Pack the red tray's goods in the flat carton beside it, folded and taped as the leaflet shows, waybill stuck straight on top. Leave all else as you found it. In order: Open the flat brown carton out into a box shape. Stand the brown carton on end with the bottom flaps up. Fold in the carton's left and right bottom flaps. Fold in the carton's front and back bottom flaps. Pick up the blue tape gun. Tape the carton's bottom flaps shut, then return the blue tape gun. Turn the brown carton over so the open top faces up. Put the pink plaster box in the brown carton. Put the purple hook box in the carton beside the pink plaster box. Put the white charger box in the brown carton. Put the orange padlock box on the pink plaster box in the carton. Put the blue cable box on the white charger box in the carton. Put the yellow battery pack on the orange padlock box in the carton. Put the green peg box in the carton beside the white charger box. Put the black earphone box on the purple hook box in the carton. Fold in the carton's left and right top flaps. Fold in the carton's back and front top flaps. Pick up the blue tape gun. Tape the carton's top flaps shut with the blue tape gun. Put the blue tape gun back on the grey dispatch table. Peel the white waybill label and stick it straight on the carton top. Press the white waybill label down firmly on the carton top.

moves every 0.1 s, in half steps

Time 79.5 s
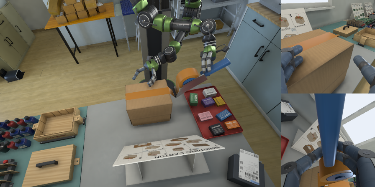C552 R570628374470521407451413497015t500484644i512516646m488516646e502598466 L487655392446524420419511558098t500559645i512444647m488443647e574613497

Lm500507501
hold
R495498502 Lm500507500
R489496502
R478496503499500504500 Lm500506500
R469494504497500508500
R466496505499500516500
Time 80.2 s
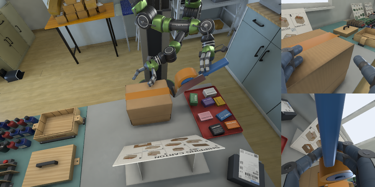C552 R567628374470520407452412497015t500484644i512516646m488516646e500600467 L487655392445524420419511558098t500559645i512444647m488443647e574613496

R473494505497500527500
R480496504498502537500
R487496502497502546500t500527487i500471485m500473486
R491498501497502546500
R494498500497500539500
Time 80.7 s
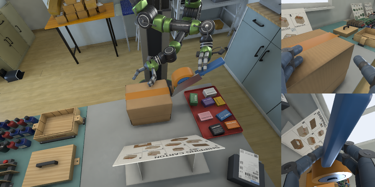C552 R564627375466511407472404499016t500484644i512519647m488514646e502599467 L487655392445524420419511558098t500559645i512444647m488444646e574613496

R492504499496500528500i500467483m500475487
R490510499
R487518500499500510500
R485526501501500504500
R479524499501500498500 Lm500505501
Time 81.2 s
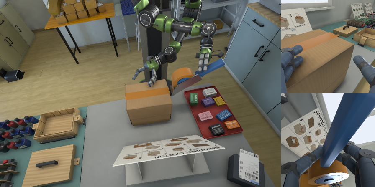C552 R564630375465507407480402500017t500483644i512521648m488514646e503598467 L487655392445524420419511558098t500559645i512444647m488444646e574613496

R471514498503500492500i500465481m500476487
R460498499503498486500
R452480498503498480500
R447470501502496475500
R443462499501496473500 Lm500505501
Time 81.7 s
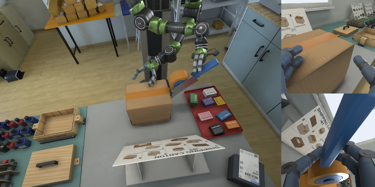C552 R558629375468515406465406497017t500483644i512521648m488514646e494604469 L487655392445524420419511558098t500559645i512444647m488443647e574613496

R445462500501496473500 Lm500505501
R451464500500496475500
R468472501502498475500
R490482503502498475500
R515484505502498475500 L499512504t500503500i500496499m500502501
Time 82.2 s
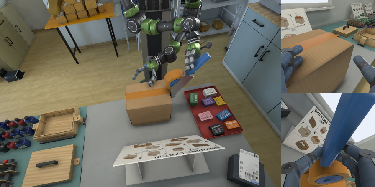C552 R551623375474524406444417495017t500483644i512520648m488514646e484609473 L487655392445524420419511558098t500559645i512444647m488443647e574613496

R536478506501498473500 L498506506508500503500m500501501
R546462508502500475500 L499496508506500502500
R546438508502500477500i500469483m500478488 L499484510504500501500t500501500i500499500m500501501
R532416507501500484500 L500472513502500501500m500501501
R511400506501498485500 L497462514
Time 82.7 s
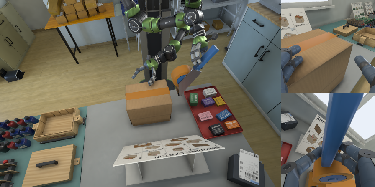C552 R559615376479529407430429493016t500482645i512517646m488513645e487607472 L487653393446526420419511558103t500561645i512440646m488443648e575613498

R490392505501500485500 L497462516m500498499
R475390504501500484500 L495466515
R470402502501500485500 L495472513m500498499
R473422499500500489500 L496478511
R481446500500500494500 Lm500499500
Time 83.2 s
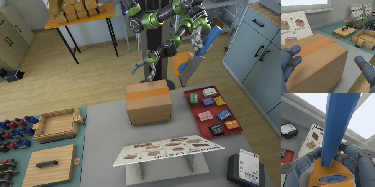C552 R555595376483533407423437492016t500482645i512517646m488513645e488606469 L487646395446526420419510558104t500561645i512440646m488441647e578612500

L498492506
Rm500479490
R497494503 L499498504
hold
R497496503
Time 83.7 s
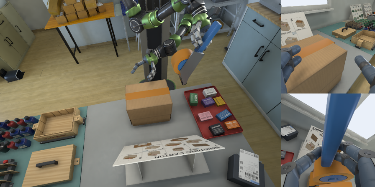C552 R554592376483533407422438492016t500482645i512517646m488513645e488606469 L487646396446526420419510558104t500561645i512440646m488440647e578612501

hold
R499496504498500499500
L497500503
L495500502
R497498503
L495498502
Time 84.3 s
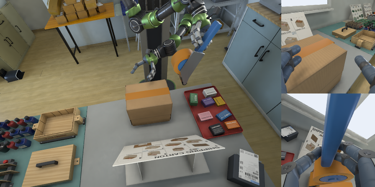C552 R554591376484533407421439492016t500482645i512517646m488513645e488606469 L487646396446526420419510558104t500561645i512440646m488440647e578612500

R497498503
hold
hold
B501499500
B505493500
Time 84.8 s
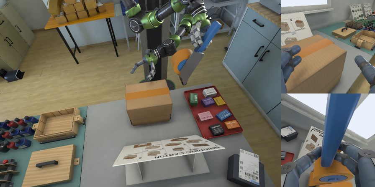C552 R554591376484533407421439492016t500482645i512517646m488513645e488606469 L486645396445525420419510558104t500561645i512440646m488440647e578612500

B513484500
B520475501
B527467501
B532459501
B536454501
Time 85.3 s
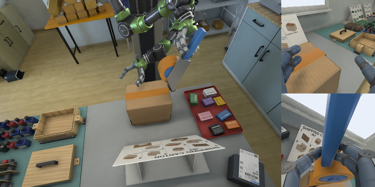C552 R536591365484533407421439492016t500482645i512517646m488513645e472606459 L468646384446526420419510558104t500561645i512440646m488440647e562612490

B539451501
B541450501
B540450501
B538452501
B535456501
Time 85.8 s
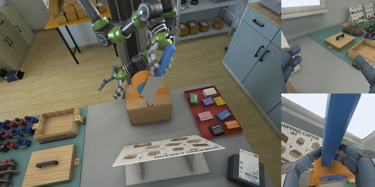C552 R507592346484533407421439492016t500482645i512517646m488513645e443606441 L439646366446526420419510558104t500561645i512440646m488440647e533612473

B531461501
B526467501
B520475501
B512485500
B505494500
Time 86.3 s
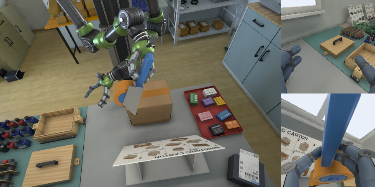C552 R491592337485533407421439492016t500482645i512517646m488513645e426606430 L423646356446526420419511558104t500561645i512440646m488440647e516612462

hold
Rt500530485i500469483m500480491
hold
hold
hold
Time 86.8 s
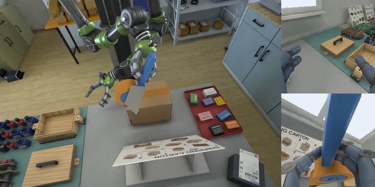C552 R493592337485533407421439492016t500482645i512517646m488513645e426606430 L425646357446525420419510557104t500561645i512440646m488440647e515612462

hold
hold
hold
hold
hold
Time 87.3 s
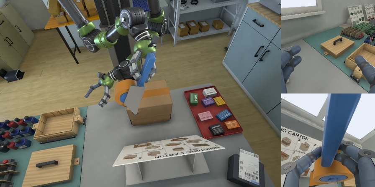C552 R493591337485533407421439492016t500482645i512517646m488513645e426606430 L425646357446526420419510557104t500561645i512440646m488440647e515612462

hold
hold
R488510498502498505500 L502500507
R477524492505496510500 L507498511
R460550480511494518500 L516498520
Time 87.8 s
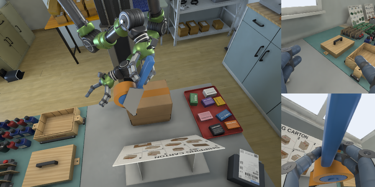C552 R491594336485534407423437489016t500482645i512517646m488513645e425606430 L425646357446526420419510557104t500561645i512440646m488440647e516612463

R445572470514490526500 L523498525
R433590462517488531500 L527500531
R424600457519486536500 L531500534
R420606455518484538500 L532498535
R421606453518482538500 L534498535
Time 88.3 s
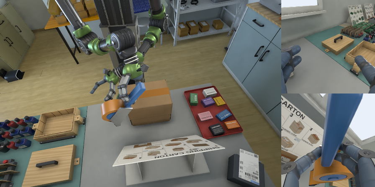C552 R477614327485542410441424474016t500482645i512517646m488513645e418609429 L432646363446526420419510558104t500561645i512440646m488440647e518609469

R420606455518480538500 L534500535
R420608455518480538500 L532498535
R420608455518480538500 L534500535
R421606453518478538500 L532500535
R421606453517476538500 L534500535
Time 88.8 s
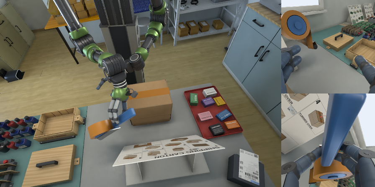C552 R461637317486550414467416456016t500482645i512517646m488513646e412609426 L439646370446526420419510558104t500561645i512440646m488440647e520606478

R423606454516476539500 L534500535
R424602457515476537500 L532498535
R429596461513476534500 L529498531
R441576469511480529500 L522498527
R457554479507484522500 L519500519
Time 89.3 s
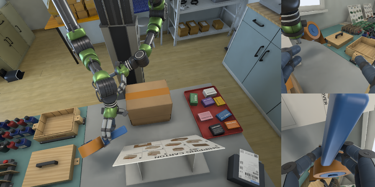C552 R447657308488555417495417445016t500482645i512517646m488513646e410608420 L445646376446526420419510558104t500561645i512440646m488440647e519602486

R474530489 L511500512501502498500
R488514498502496507500
hold
L499498504498500499500
hold
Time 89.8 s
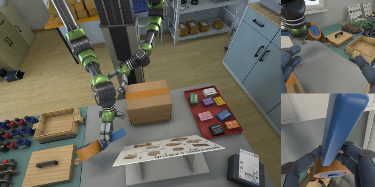C552 R445661307488556418500418443016t500482645i512517646m488513646e410607419 L446646377446526420419511558104t500561645i512440646m488440647e518601488

hold
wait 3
R499494504
R499494504499500504500
hold
hold
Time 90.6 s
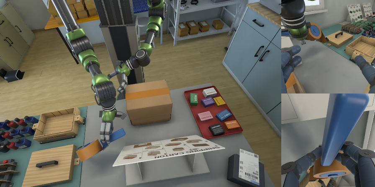C552 R445660307488556418500418443016t500482645i512517646m488513646e410607419 L446646377446526420419511558104t500561645i512440646m488440647e518601488

hold
R500496506495500507500
R500496511494496511500
R499500515491482514500
R497502514490464516500
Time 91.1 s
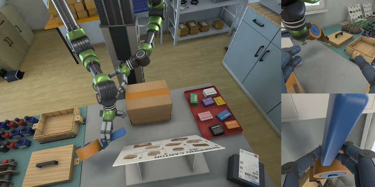C552 R445660309490553416507416446016t500482645i512517646m488513646e410608420 L447646377446526420419511558104t500561645i512440646m488440647e518601488

R494508511492442512500
R492512506495424507500
R492528504498418506500
R494544500498422506500
R498558499500432506500
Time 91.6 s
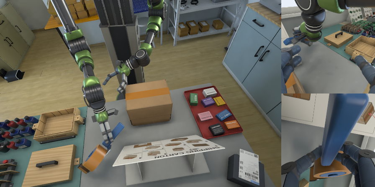C552 R445666309531552420535416459016t500482645i512517646m488513646e403611426 L446646377446526420419511558104t500561645i512440646m488440647e518601488

R497564501500444506500
R492556506500452511500
R482546515501456515500
R469532523500454523500
R457526532500448530500
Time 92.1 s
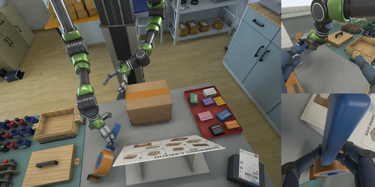C552 R442677311551558437556421473016t500482645i512517646m488513646e400610422 L446646377446526420419511558104t500561645i512440646m488440647e518601488

R448522535500442536500
R441522535496438541500
R439524534493436544500
R438526533491438545500
R438530531486440546500
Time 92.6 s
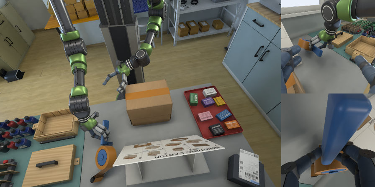C552 R431683318555573460581442505016t500482645i512516645m488514646e397611424 L446646377446526420419511558104t500561645i512440646m488440647e518601488

R437536529482442547500
R438540525477444547500
R443540523473450546500
R455542520473460541500
R466542518472470537500
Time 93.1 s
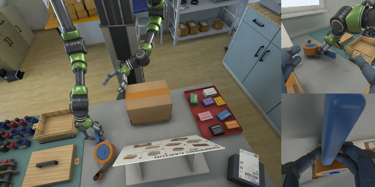C552 R419692323543584466586473543016t500482645i512516645m488514646e396613429 L446646377446526420419511558104t500561645i512440646m488440647e518601488

R480540514474480533500
R487536512476486528500m500478489
R494528511480490521500
R497520509487494512500t500523490i500477489m500483492
R498512506492496506500t500508497i500492497m500494498
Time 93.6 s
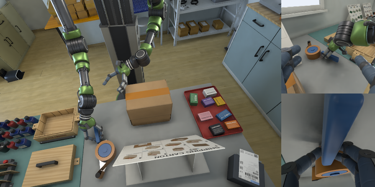C552 R416699324532585458584495553016t500482645i512516645m488514646e396613433 L446646377446526420419511558104t500561645i512440646m488440647e518601488

Rt500499500i500501500m500501500
Rt500498500i500502500m500502500
Rt500497500i500503500m500504500
Rt500497500i500503500m500504500
Rt500494500i500506500m500509500
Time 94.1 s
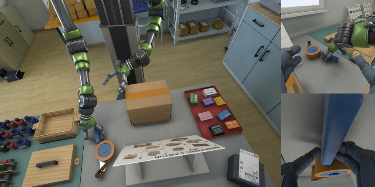C552 R416700325532584457584496554025t500477645i512520646m488518646e396614434 L446646377446526420419511558104t500561645i512440646m488440647e518601488

Rt500496500i500504500
hold
Ri500502500
R499498502t500495500i500506501m500506500
R499492504t500494500i500507501m500506500
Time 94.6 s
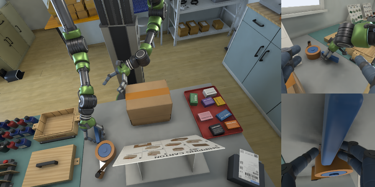C552 R416700325532584457584495554038t500472645i512526646m488527646e396614434 L446646377446526420419511558104t500561645i512440646m488440647e518601488

R498484506
R495470509m500503500
R492456510
R490444516
R490438516
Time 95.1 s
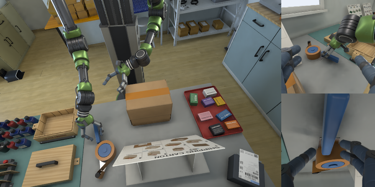C552 R415692326532584457584496554045t500468645i512531647m488531646e395614438 L446646377446526420419511558104t500561645i512440646m488440647e518601488

R490446516
R492456510
R495474507
hold
hold
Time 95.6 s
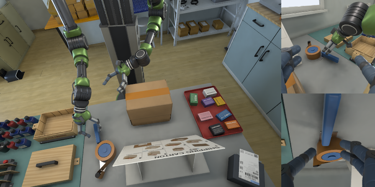C552 R414685328532584457584495554045t500468645i512531647m488531646e393615443 L446646377446526420419511558104t500561645i512440646m488440647e518601488

R499498502
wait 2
R498490506497508490500t500493500i500508500m500507500 Lt500491500i500509500m500508500
R495478507495520479500 Lt500487500i500513500m500511500
R493462514492538457500 Lt500487500i500513500m500511500
R493450521489552439500i500503500 Lt500487500i500513500m500511500
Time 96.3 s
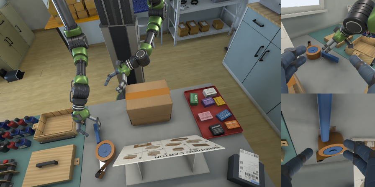C552 R414681329538577449589484543058t500462645i512538647m488537646e393615446 L446646377446526420419511558081t500549645i512452646m488450647e518601488

R491446525489564422500 Lt500487500i500513500m500511500
R491448526492570415500m500501500 Li500505500m500512500
R491454526495574409500 Lt500495500i500505500m500505500
R493460527500576409500 Lt500497500i500503500m500505500
R492466529504576408500 Lt500497500m500502500
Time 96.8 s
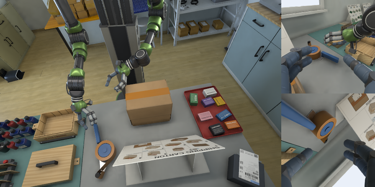C552 R412671334544548424574433500059t500461645i512538647m488538646e391615459 L446646377446526420419511558059t500538645i512462646m488462647e518601488

R493470527509576408500 Lt500490498i500508499m500507499
R493474527513576409500 Lt500497500i500502500m500503500
R495478528515576408500 Lt500502500m500501500
R495482528519574409500 Lt500505501i500498501
R495482528521574410500
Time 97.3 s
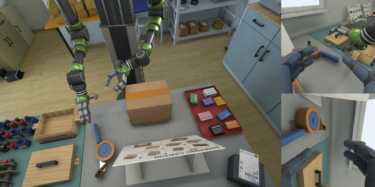C552 R411666339523533409508406468059t500461645i512538647m488538646e390614468 L446646377446526420419511558054t500536645i512465647m488465647e518601488

R495484528527572410500 Li500499500m500499500
R495484526530572409500
R493484525533570410500
R493486525536570409500
R494486523540568410500
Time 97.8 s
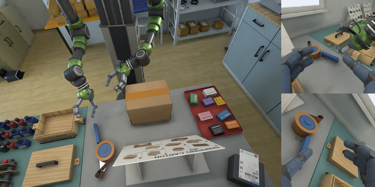C552 R409663344500547412434434464059t500461645i512538647m488538646e390614472 L446646377446526420419511558055t500537645i512464647m488464647e518601488

R494488523542566411500
R492490523545564412500
R490492522548562411500
R490494522552560412500
R490498522554560411500
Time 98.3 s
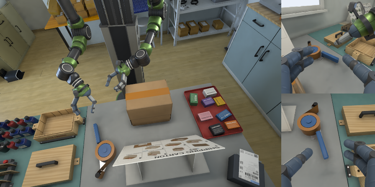C552 R407662349503574433400497493059t500461645i512538647m488538646e392614471 L446646377446526420419511558055t500537645i512464647m488464647e518601488

R489502519558556412500
R489510519560554413500
R487518519562552413500
R488524517566550415500 L500500500
R488532517565544417500
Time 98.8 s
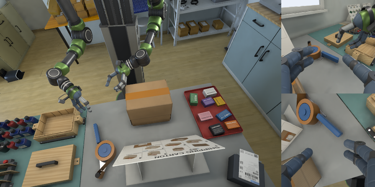C552 R405665354535586463422548540059t500461645i512538647m488538646e394615465 L446646377446526420419511558055t500537645i512464647m488464647e518601488

R488538515563538422500
R489536513551530437500
R492528510539522454500
R496516505524512474500
hold
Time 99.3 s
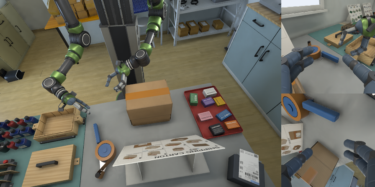C552 R404671356561577480452555568059t500461645i512538647m488538646e393616457 L446646377446526420419511558055t500537645i512464647m488464647e518601488

hold
hold
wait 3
R502502501 L502500501
hold
hold
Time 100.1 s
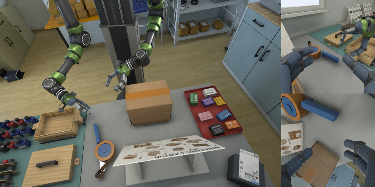C552 R404671356561577481452555569059t500461645i512538647m488538646e393616456 L446646377446526420419511558055t500537645i512464647m488464647e518601488

L502498501
hold
hold
hold
B498503500
B494512500
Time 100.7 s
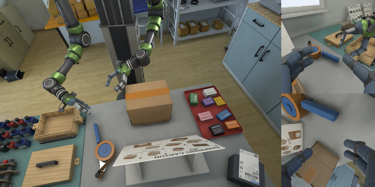C552 R405672356561577481452555569059t500461645i512538647m488538646e393616456 L447646377446526420419511558055t500537645i512464647m488464647e518601489

B488525500
B482538499
B477547499
B475552499
B474553499
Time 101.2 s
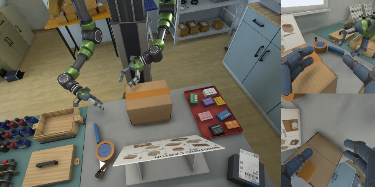C552 R427671364561577481452555569059t500461645i512538647m488538646e415616464 L469646385446526420419511558055t500537645i512464647m488464647e539601497

B476551499
R492502497 B479545499
B483535500
B489523500
B495510500
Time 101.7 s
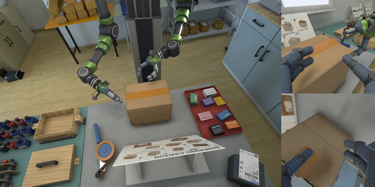C552 R450671372560577481452555569059t500461645i512538647m488538646e437616472 L492646393445525420420511558055t500537645i512464647m488464647e563601503

hold
hold
hold
hold
hold
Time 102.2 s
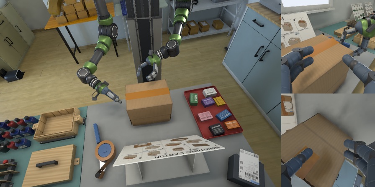C552 R448672372561577481453555569059t500461645i512538647m488538646e438616472 L491646392446526420420511558055t500537645i512464647m488464647e563601504

L505500504
hold
hold
hold
L496490488491506497500
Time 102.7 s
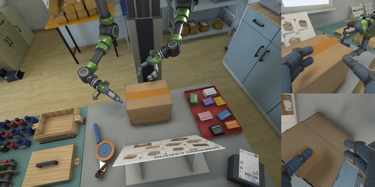C552 R449672372561577481452555569059t500461645i512538647m488538646e438616472 L492646393446526420420511558055t500537645i512464647m488464647e563601504

L492480474479514493500
R502502501 L486464449461528484500
L485452427445542477500
R500506500 L496446408433554468500
R498506499 L514448399425560459500
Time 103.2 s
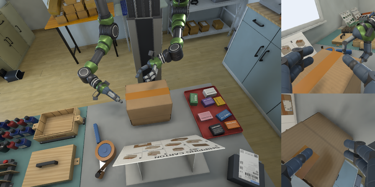C552 R449672372561577481452555569059t500461645i512538647m488538646e438616472 L489638382431511428436538567055t500537645i512464646m488464647e553608493

R498508499 L544460403423562452500
R500508500 L573474413425562448500
R501510503 L600490431431556449500
R501510503 L619504450435548450500
R501508503 L629518477437540455500
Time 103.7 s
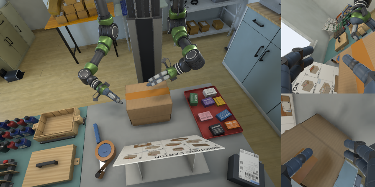C552 R449674372561577481452555569059t500461645i512538647m488538646e438616471 L503633365410508458484585550055t500537645i512464646m488464647e545615466

R499508502 L630530498437534461500
R499508502 L627542519435528467500
R499510502 L617554534431526472500
R499510502 L604572547425524478500
R499510502 L586588551420522485500
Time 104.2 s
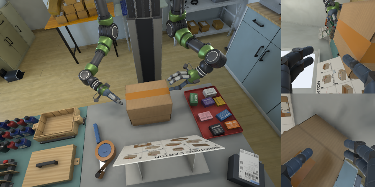C552 R449676372561577481453555569059t500461645i512538647m488538646e437616471 L528642368405513473512599505055t500537645i512464646m488464647e544615461

R497508501 L562606547417516495500
R497508501 L538618537416512505500
R498508499 L514626522421502515500
R500508500 L498622506429494522500
R500506500 L491602497445488523500
